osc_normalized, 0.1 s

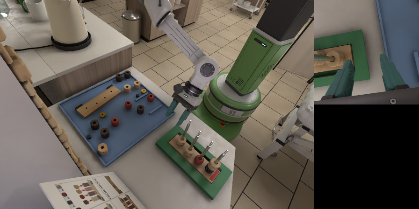R 704 212 816, 48 14 -87, 28 -96 0, 48. Base. Camera 1004 497 1366, -38 -52 -77, -88 47 11

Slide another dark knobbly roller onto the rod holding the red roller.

[0.073, -0.131, -0.019, 0.000, 0.000, 0.000, -0.01, 0.000, 0.000, 0.000]
